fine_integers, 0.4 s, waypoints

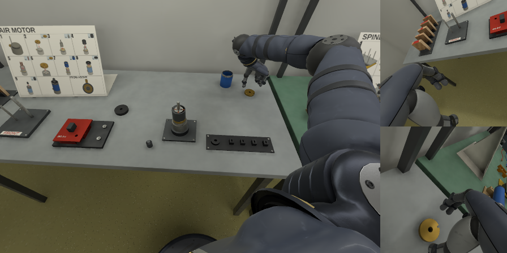R 528 -635 58, 0 0 -100, -36 -93 0, 64, tips 15 7 125, 24 87 126, 6 86 125, -10 40 66, -22 39 59. L 435 431 222, 0 -1 -100, -100 0 0, 56, tips 15 -11 124, 24 -82 126, 7 -82 125, -10 -41 66, -21 -39 59. Base. Head -31 50. Camera 116 -40 528, 55 -33 -76, -52 -86 0
52839,-63474,5761,30856,-5700,-10,6432,1477,711,12459,2380,8678,12575,642,8608,12522,-989,4004,6645,-2166,3857,5935,43456,43109,22215,22221,-22128,89,5567,1520,-1117,12436,2378,-8185,12560,655,-8183,12540,-1022,-4061,6633,-2105,-3877,5945,0,0,0,-5448,8704

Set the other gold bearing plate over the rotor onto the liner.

52839,-63474,1361,30817,-5927,8,6466,1490,735,12476,2383,8657,12576,624,8587,12520,-999,4025,6603,-2072,3877,5938,43496,43099,22184,22189,-22172,53,5572,1523,-1130,12438,2377,-8201,12561,658,-8198,12544,-1028,-4050,6491,-2105,-3889,5904,-33,0,-3,-5443,8704
